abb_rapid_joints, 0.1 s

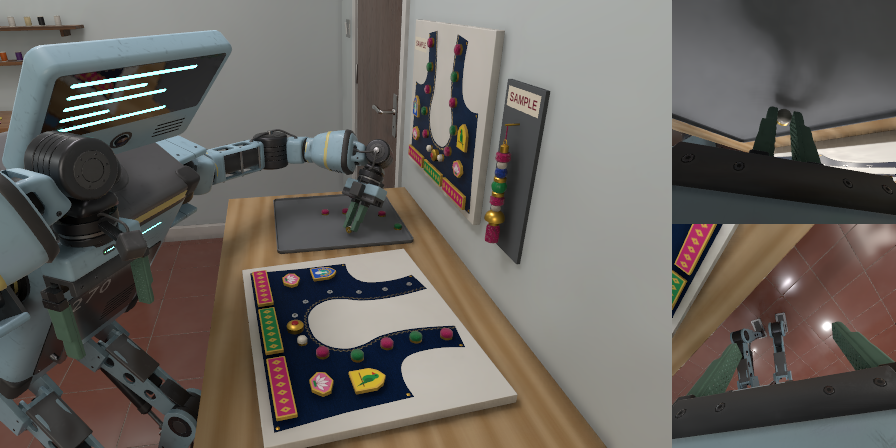R joints 151 52 -76 126 -56 107 -99, 357 -213 219, 0 0 -100, 0 -100 0, 110. L joints 106 81 -70 77 -62 105 -112, 427 519 30, -21 -52 -83, 93 -38 0, 17. Torso joints 281. Base. Camera 811 -576 590, -33 84 -43, 93 36 -1
T_ROB_R: MoveAbsJ [150.7,51.7,-76.3,125.6,-55.9,106.7,-99.0], vmax, fine, tool0;
T_ROB_R: g_MoveTo 110.0;
T_ROB_L: MoveAbsJ [106.3,80.6,-70.2,77.1,-62.0,104.9,-111.9], vmax, fine, tool0;
T_ROB_L: g_MoveTo 16.8;
Set_torso [281.1];
Set_base [0.0,0.0,0.0];

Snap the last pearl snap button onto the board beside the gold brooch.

T_ROB_L: MoveAbsJ [107.1,83.6,-69.3,85.9,-68.5,100.6,-107.6], vmax, fine, tool0;
T_ROB_L: g_MoveTo 13.1;
Set_base [-0.1,0.0,0.0];
